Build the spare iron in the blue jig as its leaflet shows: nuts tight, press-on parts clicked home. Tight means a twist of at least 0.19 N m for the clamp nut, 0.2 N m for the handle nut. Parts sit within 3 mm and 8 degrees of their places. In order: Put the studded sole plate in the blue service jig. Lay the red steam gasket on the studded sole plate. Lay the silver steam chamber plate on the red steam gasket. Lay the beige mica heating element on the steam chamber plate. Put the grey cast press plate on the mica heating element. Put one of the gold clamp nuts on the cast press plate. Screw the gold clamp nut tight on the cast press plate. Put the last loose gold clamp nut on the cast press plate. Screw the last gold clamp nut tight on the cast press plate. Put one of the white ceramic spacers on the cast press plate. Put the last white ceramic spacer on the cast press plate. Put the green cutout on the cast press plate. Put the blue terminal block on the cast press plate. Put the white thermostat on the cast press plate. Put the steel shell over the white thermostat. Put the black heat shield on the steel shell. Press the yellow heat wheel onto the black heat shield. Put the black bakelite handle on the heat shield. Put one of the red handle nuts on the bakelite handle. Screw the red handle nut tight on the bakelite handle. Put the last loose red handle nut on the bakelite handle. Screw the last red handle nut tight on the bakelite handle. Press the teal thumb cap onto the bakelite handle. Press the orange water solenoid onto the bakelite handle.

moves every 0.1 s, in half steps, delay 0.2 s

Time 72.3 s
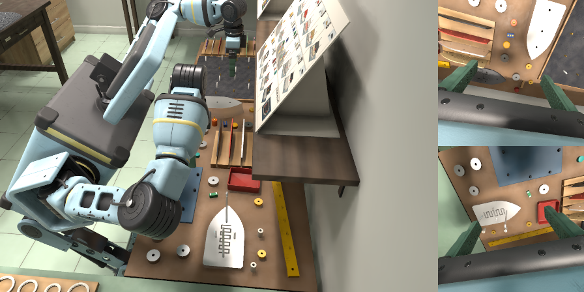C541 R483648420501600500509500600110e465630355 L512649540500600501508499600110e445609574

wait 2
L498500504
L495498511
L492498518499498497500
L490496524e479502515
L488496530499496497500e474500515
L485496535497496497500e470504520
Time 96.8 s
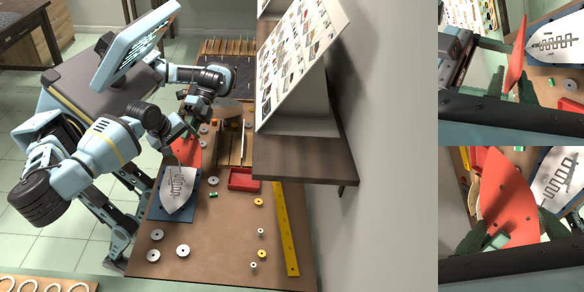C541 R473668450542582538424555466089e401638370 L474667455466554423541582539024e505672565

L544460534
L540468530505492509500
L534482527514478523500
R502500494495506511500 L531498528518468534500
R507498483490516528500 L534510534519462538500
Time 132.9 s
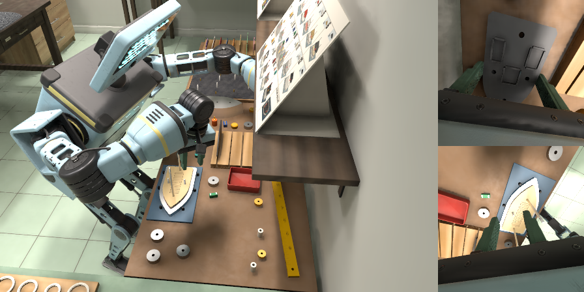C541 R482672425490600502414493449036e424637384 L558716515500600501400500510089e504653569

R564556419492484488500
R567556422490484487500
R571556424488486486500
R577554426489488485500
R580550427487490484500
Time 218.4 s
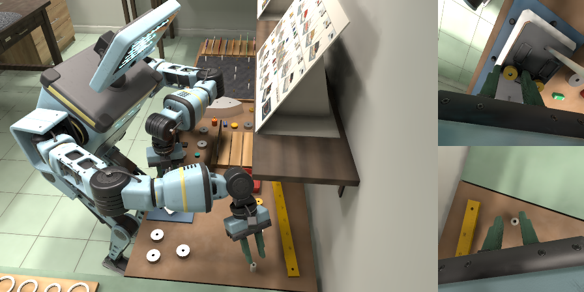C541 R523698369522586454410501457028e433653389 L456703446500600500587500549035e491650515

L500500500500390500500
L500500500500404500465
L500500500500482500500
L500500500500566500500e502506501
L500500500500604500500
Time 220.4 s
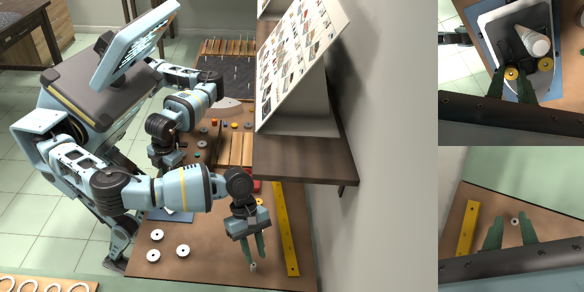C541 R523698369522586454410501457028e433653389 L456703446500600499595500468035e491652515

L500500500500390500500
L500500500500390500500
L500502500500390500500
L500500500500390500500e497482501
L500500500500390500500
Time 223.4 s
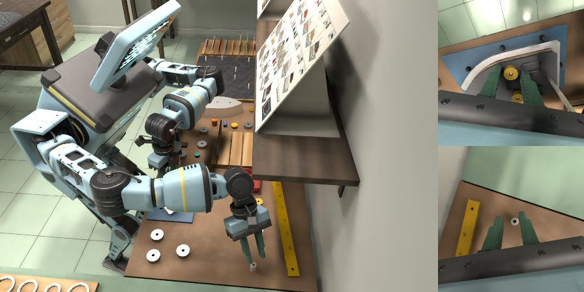C541 R522698369522586454410501457028e433653389 L456703446500600500565500576034e490649515

L500502500500610500500e501510498
L502500501498604499500
L502500501500566500500
L502500501500524500500
hold
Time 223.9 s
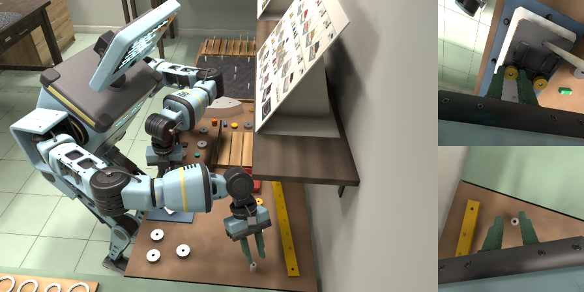C541 R522698369522586454410501457028e433653389 L456703446499600500599501488023e491651515

hold
L502500501500530500500
L502500501500554500500
L502500501500540500500
hold
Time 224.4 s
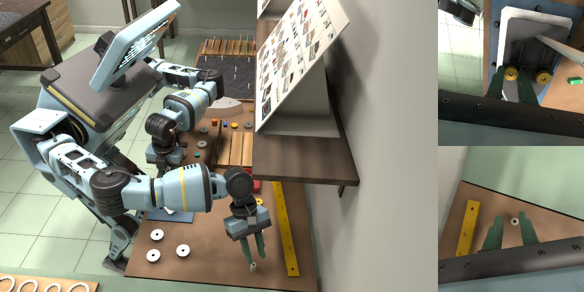C541 R522698369522586454410501457028e433653389 L456703446499600500596501472022e491652515

hold
hold
L501500498500498500515
L501500498500498500509
hold
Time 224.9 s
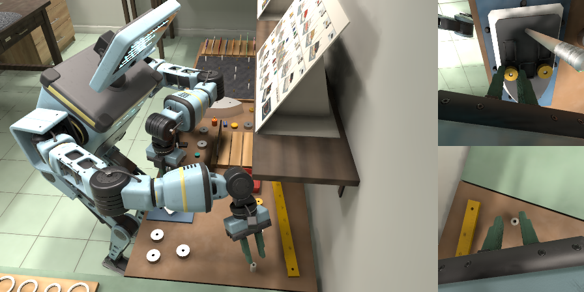C541 R522698369522586454410501457028e433653389 L456703446499600500592501460022e491653515

hold
hold
hold
L500500500501460498504e498490499
L500500500501420498500
L500500500500404500500
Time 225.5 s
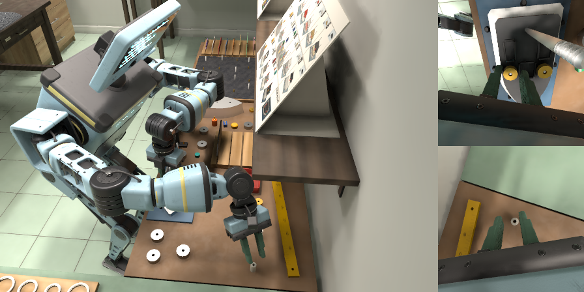C541 R523698369522586454410501457028e433653389 L456703446499600500593501464030e491652515

L499500502500404500500e499488502
L499500502500404500500
L500500500500406500500
L500500500500404500500e499490502
L500500500500404500500
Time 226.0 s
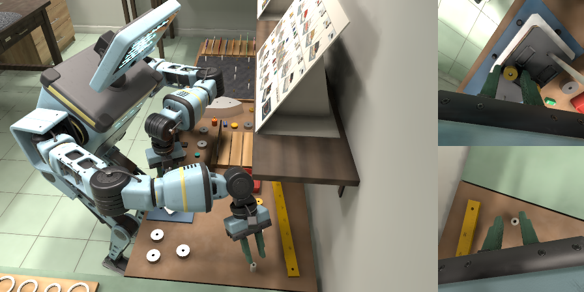C541 R522698369522586454410501457028e433653389 L456703446500600500582500558034e491650515

L500500500500404500500
L500502500500418500465e499490502
L500500500500486500500
L500500500500562500500
L500498500499598502500e502508501
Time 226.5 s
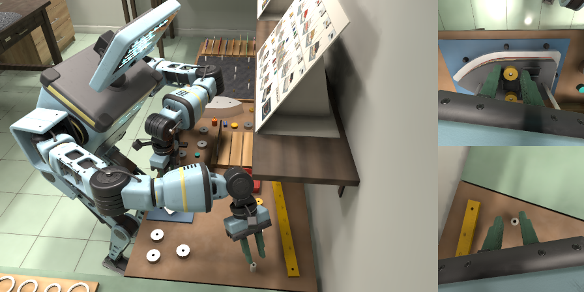C541 R523698369522586454410501457028e433653389 L456703446500600500530500595023e490647515

L500500500499604502500
L500500500500604500500
L500500500500606500500
L500500500498606499500e502506501
L502500501498598499500
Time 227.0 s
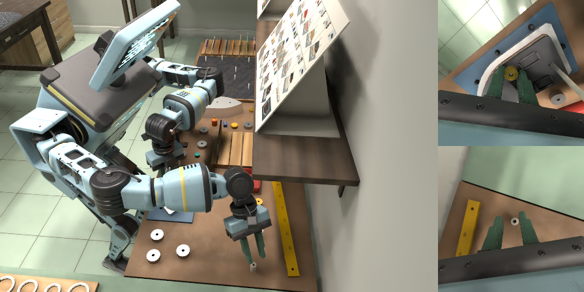C541 R523698369522586454410501457028e433652389 L456703446499600500591501542023e491651515

L501500503500560500500
L502500501500522500500
hold
hold
L500500500501502498515
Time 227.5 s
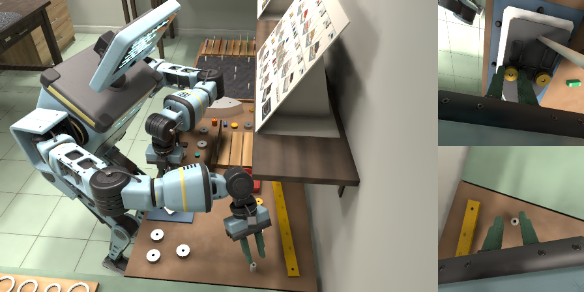C541 R522698369522586454410501457028e433653389 L456703446499600499599501487022e491652515

L500498500501502498509
hold
hold
L500500500
hold
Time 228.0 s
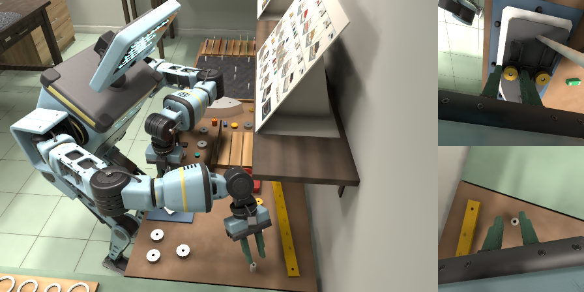C541 R523698369522586454410501457028e433653389 L456703446500600500599500486031e491651515

hold
R497522501 L500472500
R497546501 L497444503499500502500
R496556500501502503500 L479438513497500512500
R497550501 L464448528495500522500
R499532502 L457468556495500526500e528506547
R497510501500500500472 L458490580496500524500
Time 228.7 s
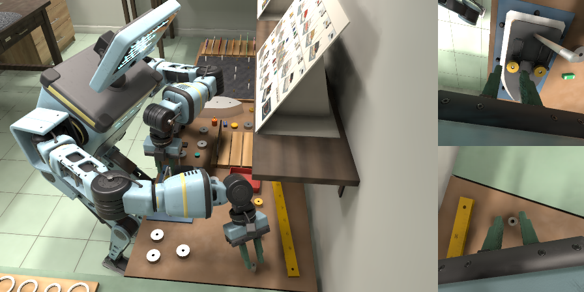C541 R522709369521586454409500458028e434658388 L452691449492600498599508486031e492648518

L478504595496500520500
R500498500 L505508597496500514500
L532510594499500508500
L550510588
L564508581503500497500e518508601
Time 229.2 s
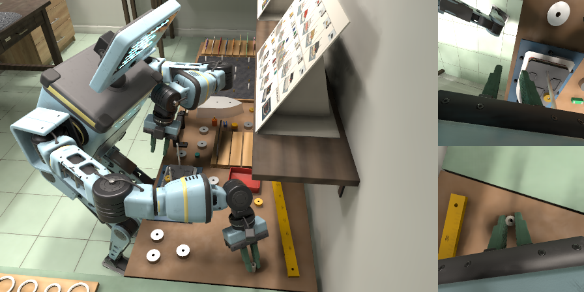C541 R522710369521586454409500458015e433658388 L448691471477597494596522485031e502655540

L575506575503500493500
L582502569505500489500
L586498564505500483500
L590490559507500473500
L586484553509500469500e491462553
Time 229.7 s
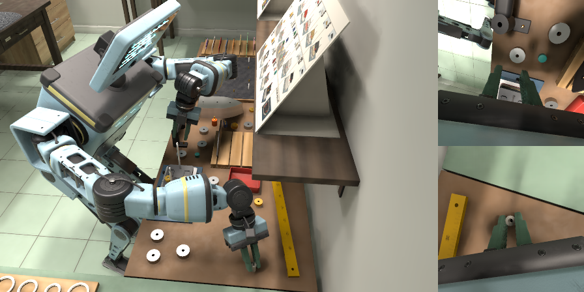C541 R522710369521586454409500458015e433658388 L467692491482598496598517486031e505656565

L556488532507500477500e493466532
Le498484510
hold
hold
R499472502500492500500 L500498500
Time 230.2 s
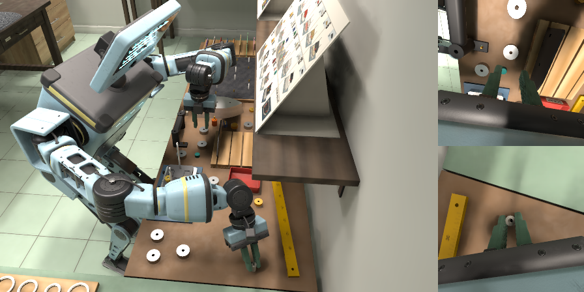C541 R522710369521587454409500458015e433659388 L482690501500600500599500486031e504651572

R495450507501482503500
R474446521500466504500
R449462539500450504500
R430468553500444504500
R424468563500444506500
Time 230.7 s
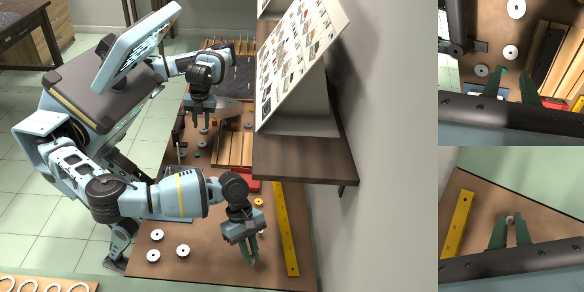C541 R518701373528587459419498441015e424654380 L482690501500600500599500486031e504651572

R422470572500446506500
R425470575500446506500e436484467
R429466576498444506500e443482476
R433462578498442506500e449482481
R434458579499440508500
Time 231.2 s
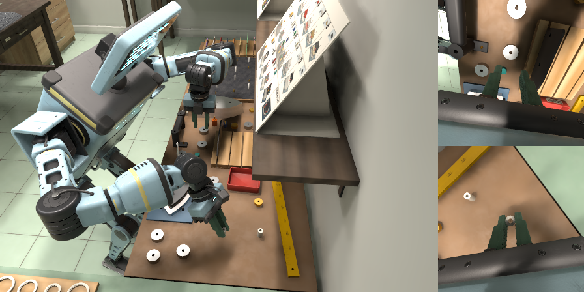C541 R498692391541588475459494409015e405650369 L482690501500600500599500486031e504651572

R439452579499438508500
R442448577501438507500
R440446575504438506500
R439444572505438504500
R440446566506438502500e477486497
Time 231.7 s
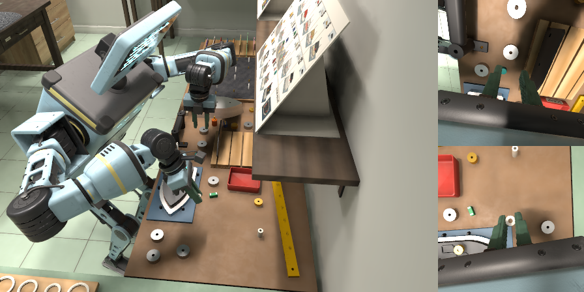C541 R481680412544590499515491402015e397646366 L482690501500600500599500486031e504651572

R440452561508438501500
R443462554511440500500
R452482543514438497500
R465502531516442494500
R480508518510462496500
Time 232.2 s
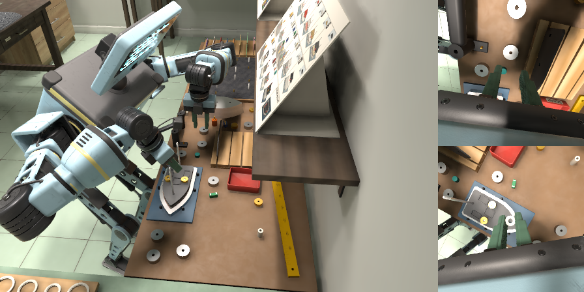C541 R465667428536589527566496425015e391646365 L482690501500600500599500486031e504651572

hold
hold
hold
hold
hold
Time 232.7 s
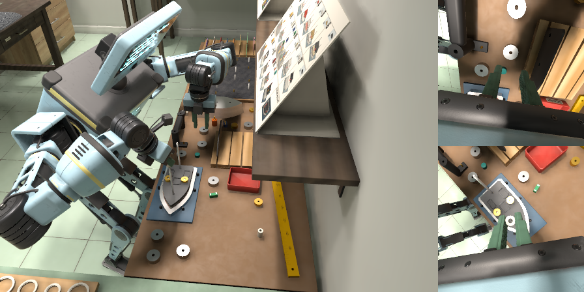C541 R462669431530586540581498442015e389649364 L482690501500600501599500486031e504651572

hold
R498500499
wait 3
R502506501e496496498
R502514501e498500499
R502518501e494502498
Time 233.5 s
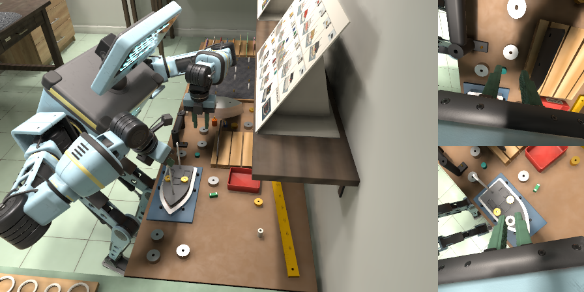C541 R461669431530587540581498442015e389649364 L482690501500600501599500486031e503650572

R502518501502500501500
R501508498
hold
R500500500
hold
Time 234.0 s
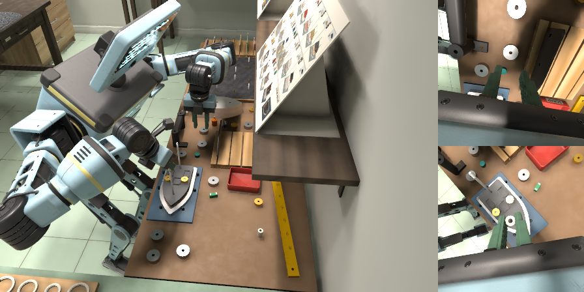C541 R462672431530586540581499442015e388650364 L482690501500600501599500486031e503650573

R500506500
R500534500
R500564500
R500576500
R500578500
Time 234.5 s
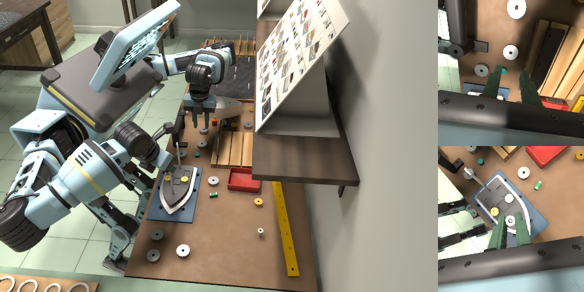C541 R462681431530586540581499442015e387653363 L482690501500600501599500486031e503650573

R500578500
R500574500e489524495
R500554500e491514496
R500530500
R500512500
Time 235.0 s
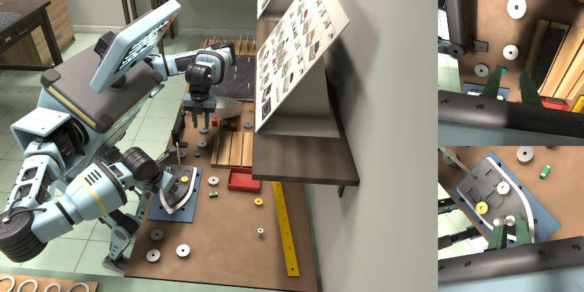C541 R462699431530586540581499442015e385660362 L482690501500600501599500486031e503650572

hold
hold
R500500500500500500515
R500500500500500500508
hold
hold
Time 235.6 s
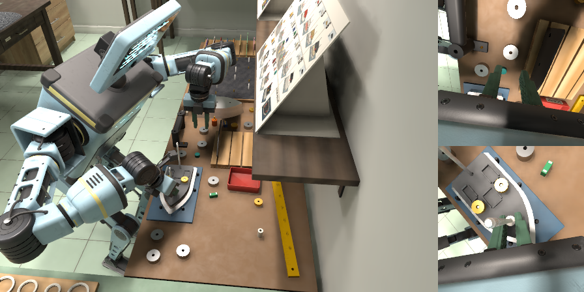C541 R462700431530586540581499442023e385661362 L482690501500600501599500486031e503650572

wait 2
R493472491
R487448479500502500500
R489452463503516503500
R500470448505534509500
R525492430504544510500
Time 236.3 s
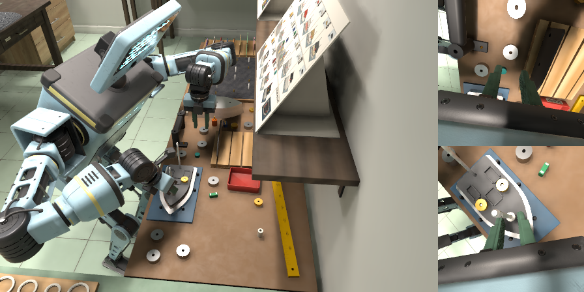C541 R460693428531586540580499440023e380658362 L482690501500600501599500486031e503650572

R552508422502546510505
R573514424501546507500e529496503
R585508436500542506500e545488506
R594502446498538506500
R601500456498538504500
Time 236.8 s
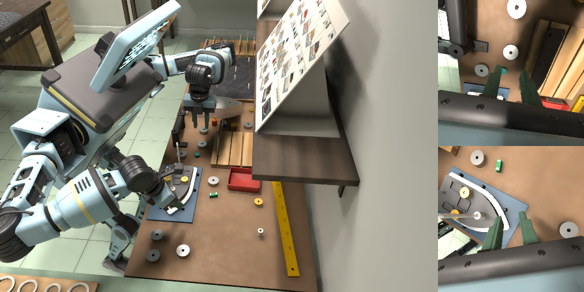C541 R474693408538588528546508412028e383657362 L482690501500600501599500486031e503650572

R602502463497538503500
R606498469495540502500
R605500477493542501500e589484535
R607504482492544499500e588478543
R607510488491550496500e589486550
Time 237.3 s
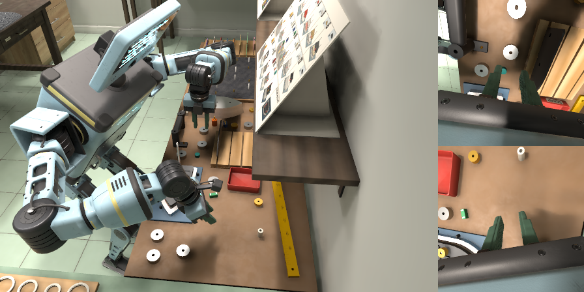C541 R502693398542590510511506401028e406655369 L482690501500600501599500486031e503650573

R606516496492554494500e592490560
R596528503490556492500e587504562
R582524506488554486500e574504561
R547520507491534490500e544504540
R519502506496512494500
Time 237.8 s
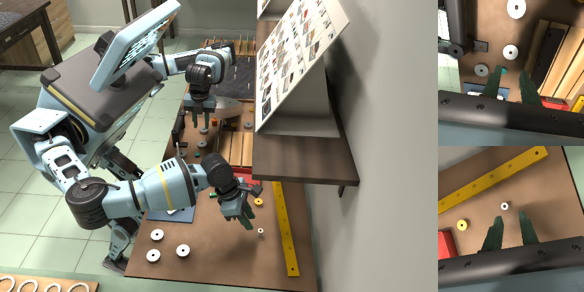C541 R526697396545588485467501406028e429654384 L482690501500600501599500486031e503650572

hold
hold
hold
R500498500
hold
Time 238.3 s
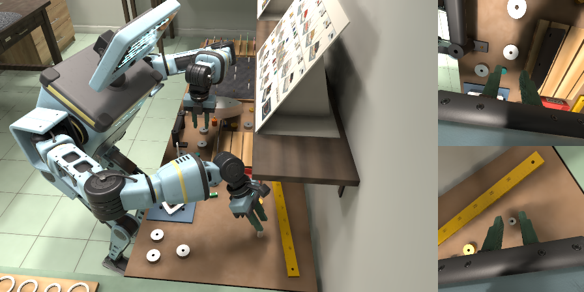C541 R530698397546586478458499409028e431653386 L482690501500600501599500486031e503650573

R500498500
hold
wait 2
R501522503502500501500
R501546503
R499558502501500503500
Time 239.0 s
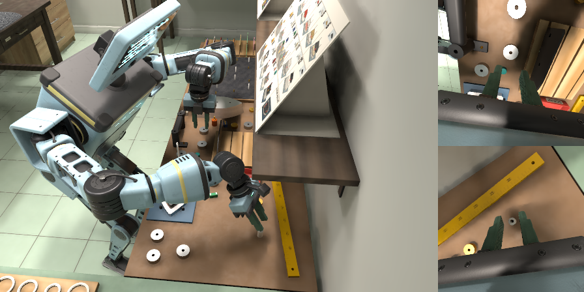C541 R530700397546586478458500409028e431654386 L482690501500600501599500486031e503650573

R498552504
R501530503
hold
R500500500
R498500499502500501472
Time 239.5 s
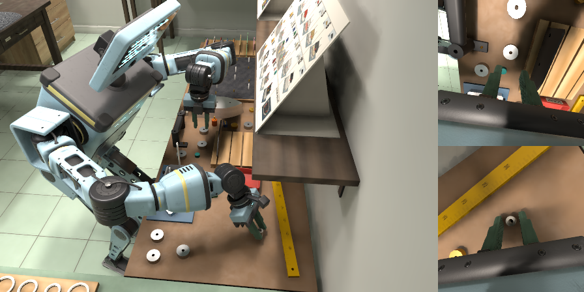C541 R530710397545587479458500409028e432659386 L482690501500600501599500486031e503650573

hold
R500500500
hold
hold
hold
hold
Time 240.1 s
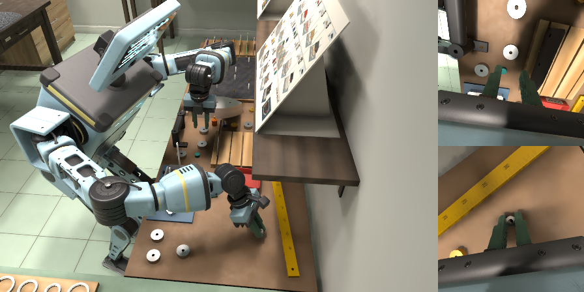C541 R530710397545587479458500409014e432659386 L482690501500600501599500486031e503650573

hold
R500502500
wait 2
R497474503501494503500
R489446506502484505500
R462432514506468511500
R435438525508452516500
R421444538508444516500
R417450552509444515500
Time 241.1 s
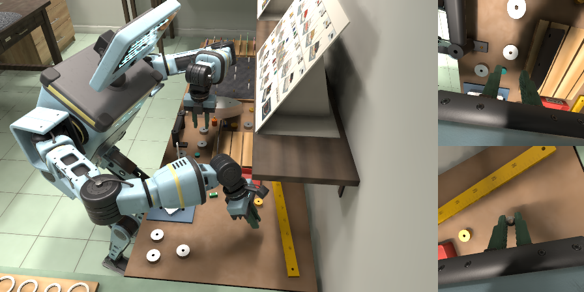C541 R520696402540591495485502401014e426654381 L482690501500600500599500486031e503650573

R423452565508444512500
R427456576507442509500e476480485
R432460580507444505500
R435458583506444502500
R438458585504446500500
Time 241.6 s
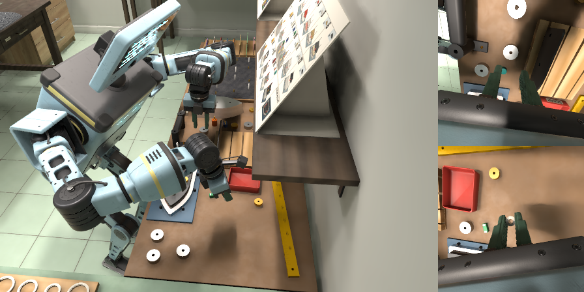C541 R502685419530594517531507405014e417649376 L482690501500600501599500486031e503650573

R437460584504450500500
R435460583505452498500
R433460583504450495500
R432460580505450493500
R431462577505450493500e506488507
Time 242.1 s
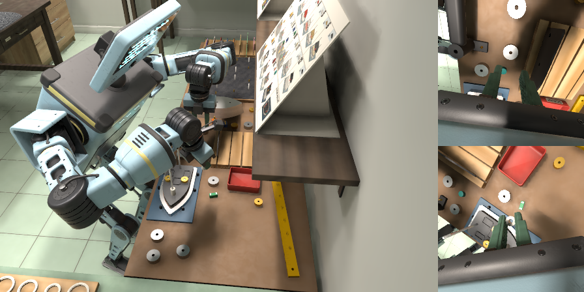C541 R485674441521592532572508431014e417647376 L482690501500600501599500486031e503650573

R428468574506446492500e506488507
R428474568507442488500
R442492551508440486500
R460508533510444487500
R482508518508466492500
